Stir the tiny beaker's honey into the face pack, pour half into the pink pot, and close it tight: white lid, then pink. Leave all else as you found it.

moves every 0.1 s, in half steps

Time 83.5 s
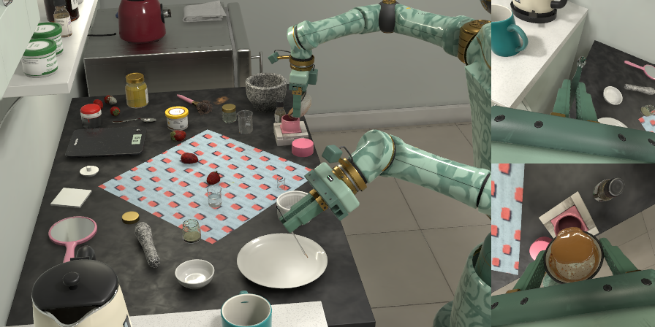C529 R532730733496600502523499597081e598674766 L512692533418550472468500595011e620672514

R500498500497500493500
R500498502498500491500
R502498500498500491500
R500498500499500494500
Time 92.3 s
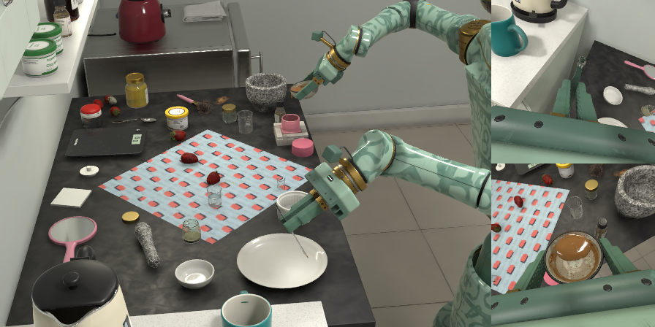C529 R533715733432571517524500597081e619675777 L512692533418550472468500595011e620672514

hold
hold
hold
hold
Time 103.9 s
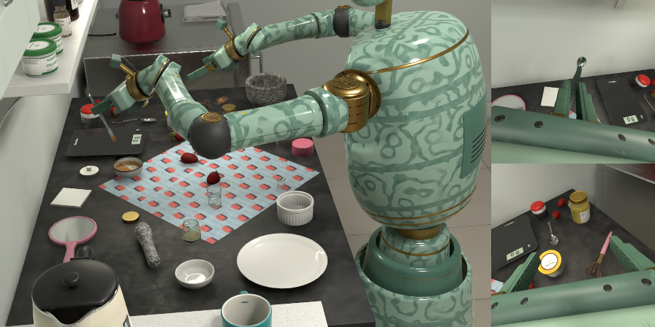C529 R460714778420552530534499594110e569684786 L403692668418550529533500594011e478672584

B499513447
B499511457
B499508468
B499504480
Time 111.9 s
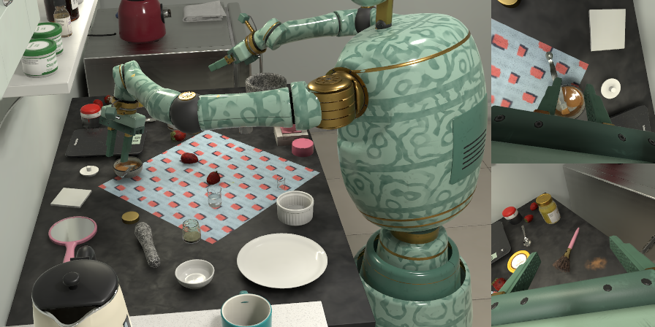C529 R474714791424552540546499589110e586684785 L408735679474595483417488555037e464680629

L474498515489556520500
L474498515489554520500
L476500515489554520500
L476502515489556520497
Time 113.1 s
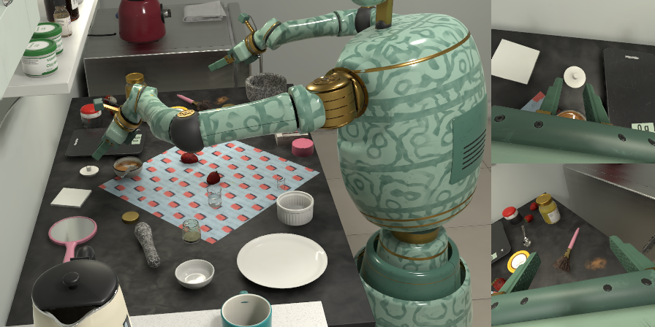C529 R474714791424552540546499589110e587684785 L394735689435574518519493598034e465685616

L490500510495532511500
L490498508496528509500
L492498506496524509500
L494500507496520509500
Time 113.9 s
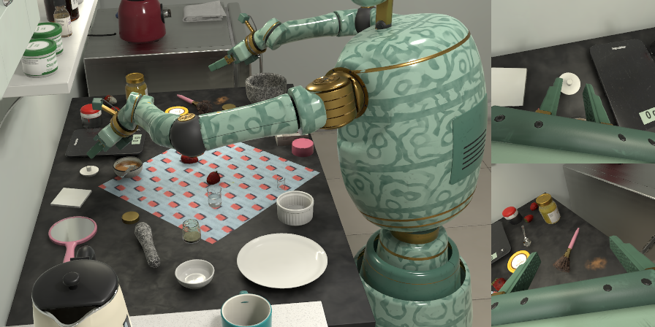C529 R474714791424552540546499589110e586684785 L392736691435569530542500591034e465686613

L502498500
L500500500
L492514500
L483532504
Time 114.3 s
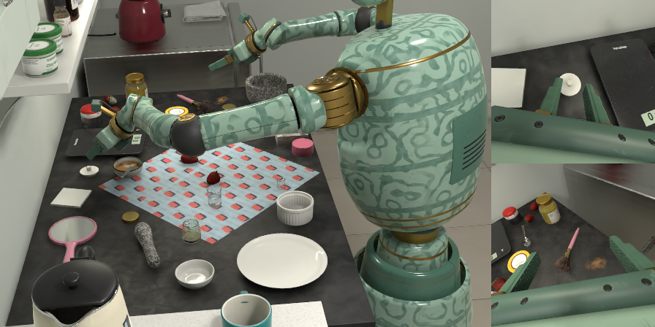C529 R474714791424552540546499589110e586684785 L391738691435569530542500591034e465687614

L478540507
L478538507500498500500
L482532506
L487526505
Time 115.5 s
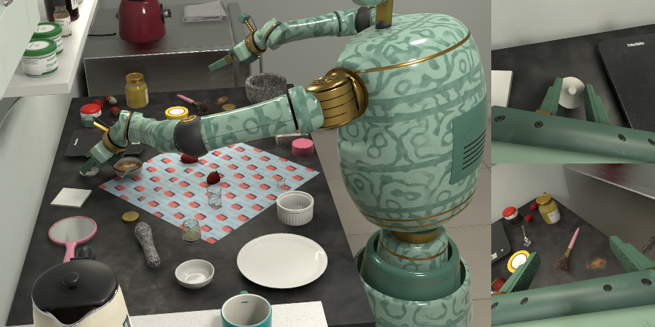C529 R474714791424552540546499589110e586684785 L384749694435570530541500591031e466693624

hold
hold
hold
hold
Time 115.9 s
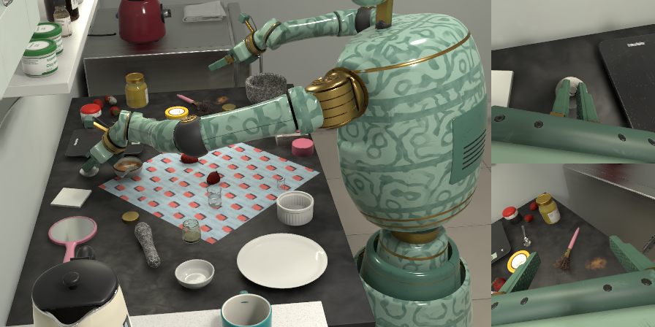C529 R474714791424552540546499589110e586684785 L384749694435570530541500591012e466693624

hold
L500478500
L500458500
L502442500
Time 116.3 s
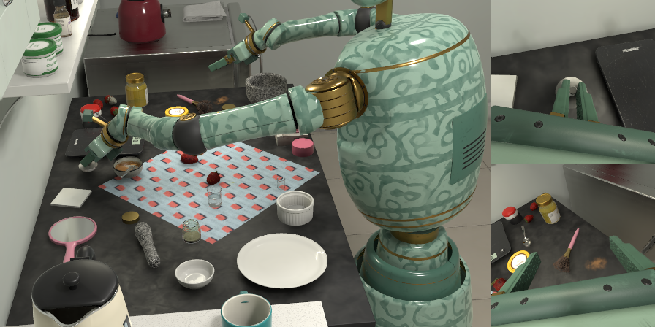C529 R474714791424552540546499589110e586684785 L384744694435570530541500591012e465691623

L502440500
L500440500e494468490
L500446500
L500454498
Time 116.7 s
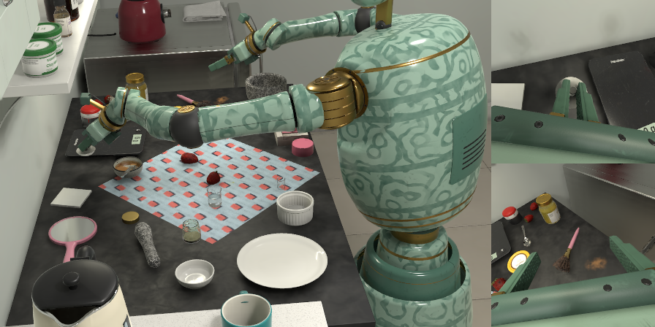C529 R474714791424552540546499589110e586684785 L384732694435569530541500591012e464685620

L502462498
L500476500
hold
hold
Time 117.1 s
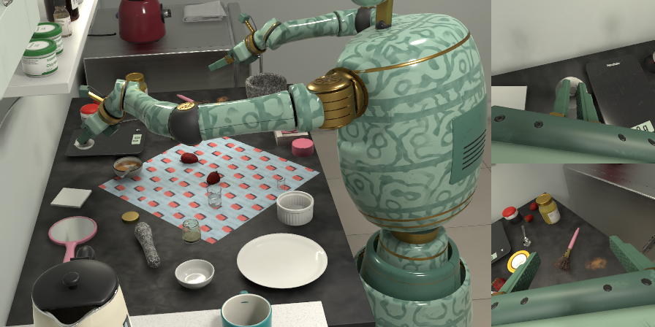C529 R474714791424552540546499589110e586684785 L384728694435570530541500591012e464683620

hold
L502498498
B496496499
B488488499
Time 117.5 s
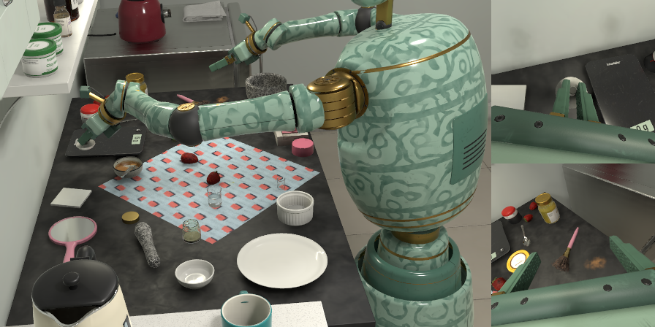C529 R476714791424552540546499589110e587684785 L385729694435570530542500591012e465683620

B479479499
B472471500
B467466500
B462462499
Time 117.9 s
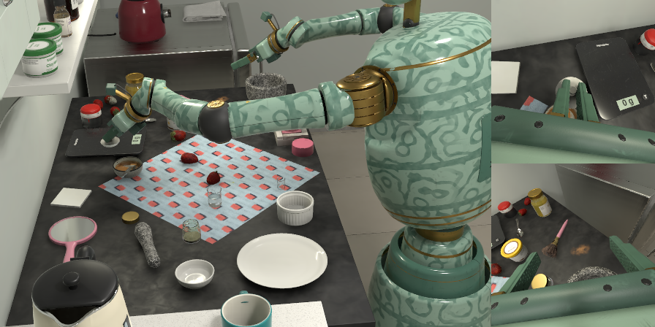C529 R494714793424552540546499589110e603684787 L404728696435570530542500591012e480683622

B459459499
B459459499
B460460498
B463463498
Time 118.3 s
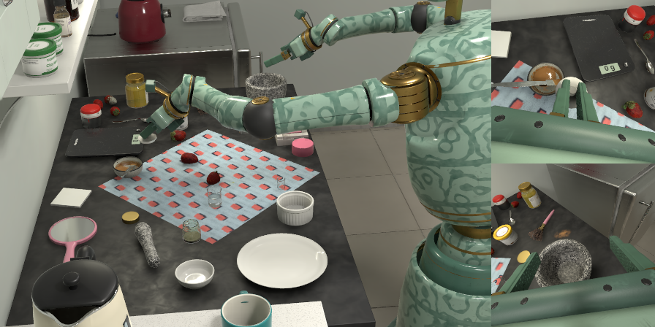C529 R519714796424552540547499589110e628684789 L428728699435570530542500591012e505683624

B468468499
B475475499
B482482500
B490491500
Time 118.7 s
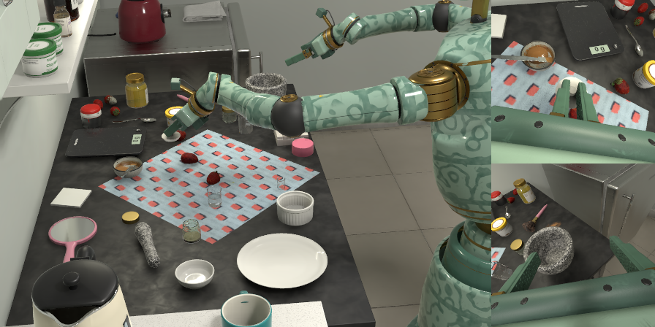C529 R533714797424552540547499589110e644684790 L442728701435569530542500591012e520683626

hold
hold
hold
hold
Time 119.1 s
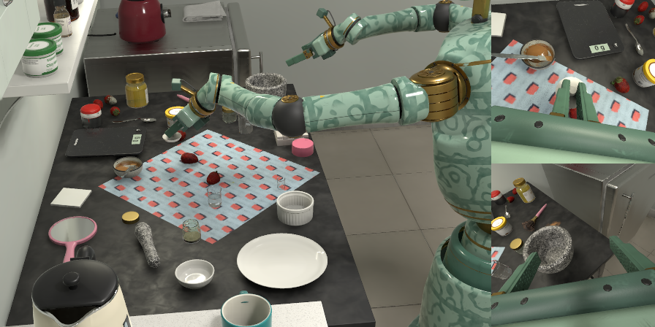C529 R533714797425552540547499588110e645684790 L442728701435570531542500591012e521683626

hold
hold
hold
hold
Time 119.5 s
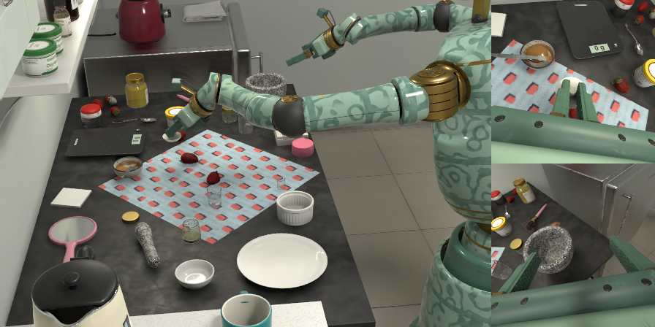C529 R533714797425552540547499588110e645684790 L442728701435570531542500591012e521683626

L529498507500508500500
L558498515500516500500
L579498522500524500500
L593498525500528498500
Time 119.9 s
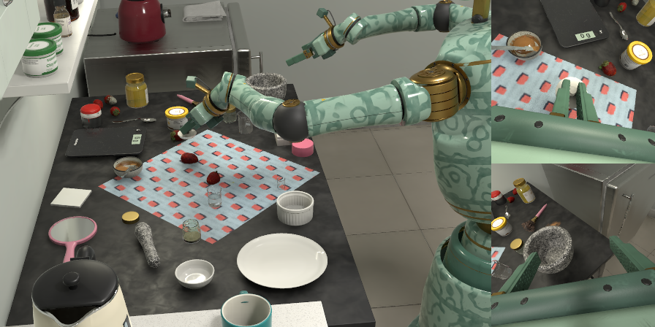C529 R533714797424552540547499588110e645684790 L455728704439569539553500585012e522683620

L602498528500530498500
L608498529500532500500
L610498531500532500500
L610498529500532498500
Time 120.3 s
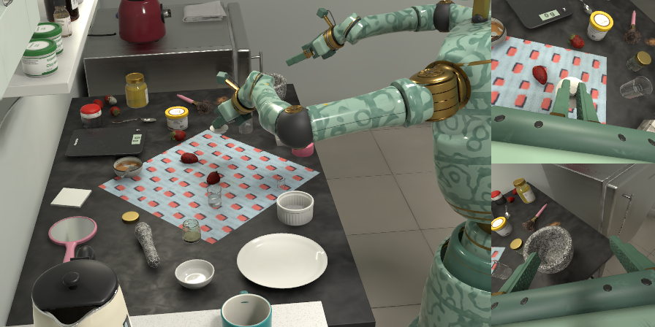C529 R533714797424552540547499588110e645684790 L477727710449569551571500571012e523683612

L608498529500532498500
L608498529500532498500
L604498528498532498500
L600498527498530498500e499496504
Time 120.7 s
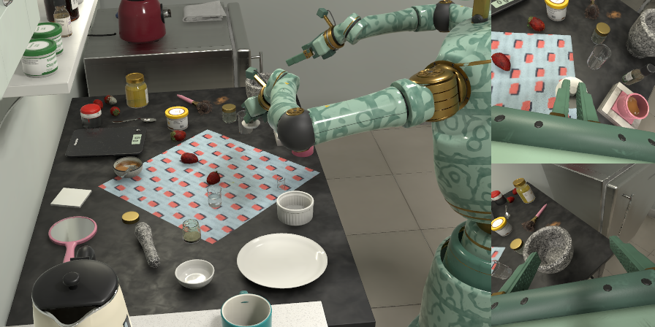C529 R533714797425552540547499588110e645684790 L499727716462570561585500553012e523683610

L595498524500528500500e499496506
L585498522500526500500
L576498519500522498500
L568496518500520498500
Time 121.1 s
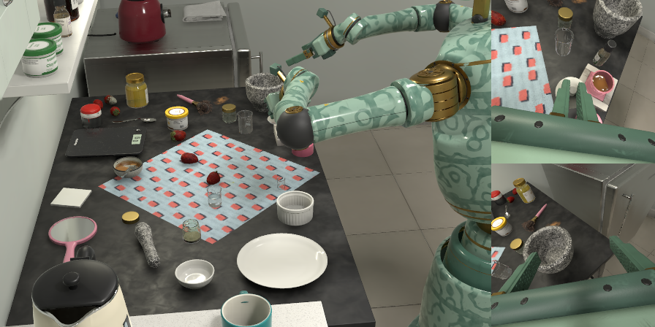C529 R533714797425552540547499588110e645684790 L517727720473570567593500537012e523683612

L560498514500518500500
L553498512500516500500
L547498511500514500500
L543498510500512500500
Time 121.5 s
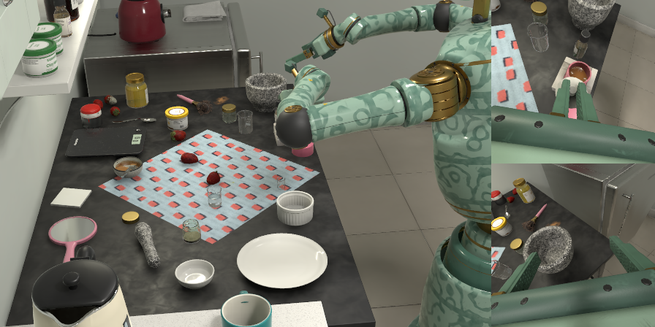C529 R533714797425552540547499588110e645684790 L527726723481570569596500527012e523684614

L525498506
L510500500500502498500
hold
hold
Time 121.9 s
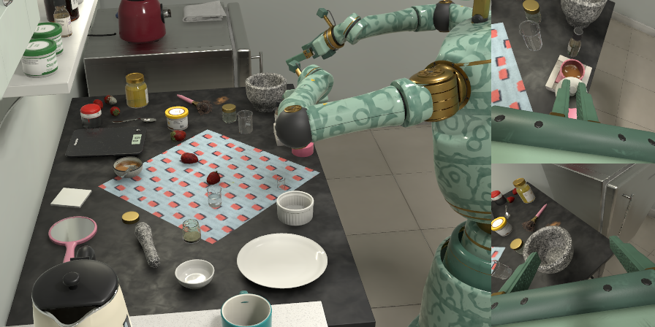C529 R533714797425552540547499588110e645684790 L530727723483570570597499525012e522684615

L496502518
L490504535
L488506542
L488508542502500502500
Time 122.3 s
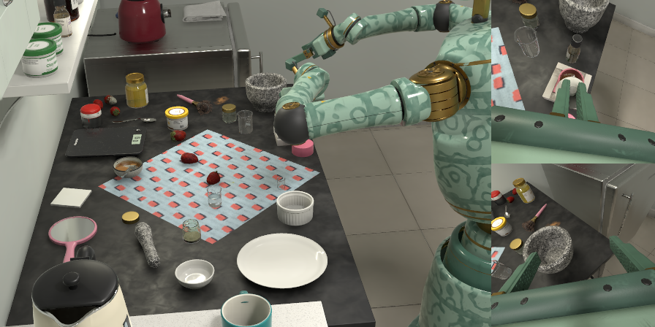C529 R533714797425552540547499588110e645684790 L528728730483570570597499525012e522685620

L489512539
L490516533
L495522521
L498526508
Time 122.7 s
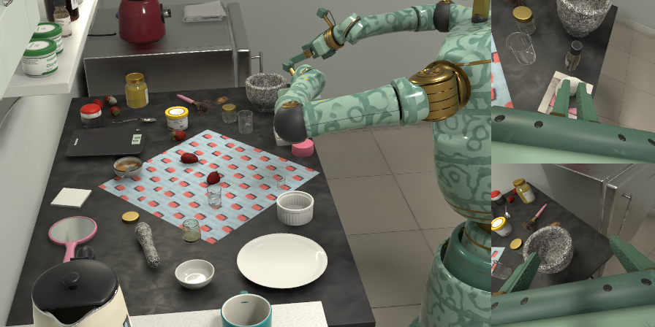C529 R533714797425552540547499588110e645684790 L526732737482569570597500525012e522687627

L500522500
L500516498
L502508500
hold
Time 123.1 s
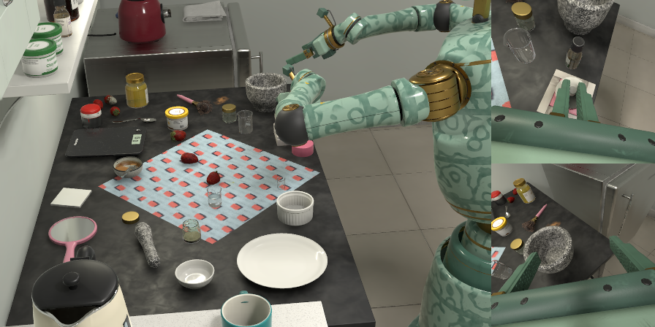C529 R533714797424552540547499588110e645684790 L526734737482569570597500525012e522689627

hold
L500500500500500500500
hold
hold
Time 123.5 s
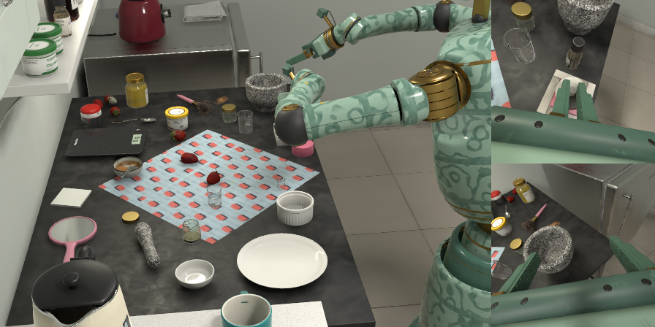C529 R533714797425552540547499588110e645684790 L526734737482569570597500525012e522689627

hold
hold
hold
hold
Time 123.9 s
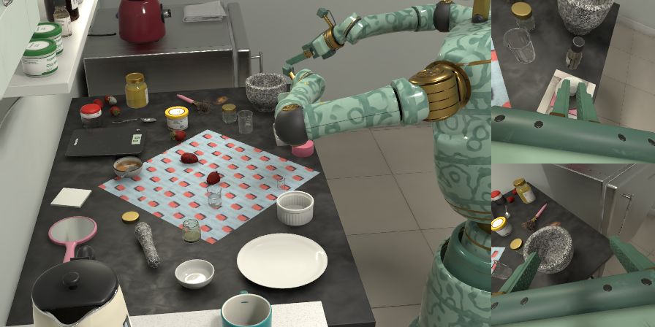C529 R533714797424552540547499588110e645684790 L526734737482569570597500525012e522689627

hold
L500498500500500500521
hold
hold
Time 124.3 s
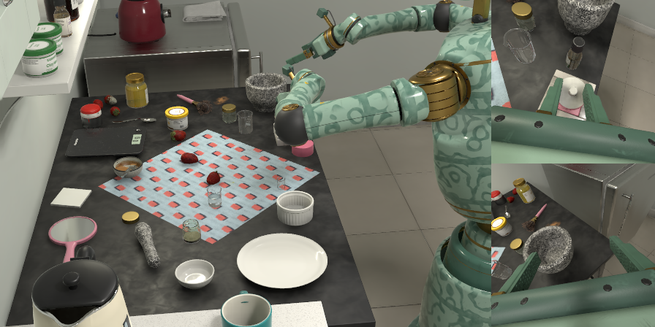C529 R533714797425552540547499588110e645684790 L526734737482569570597500525033e522689627

hold
hold
L504490491
L508474481498500500510
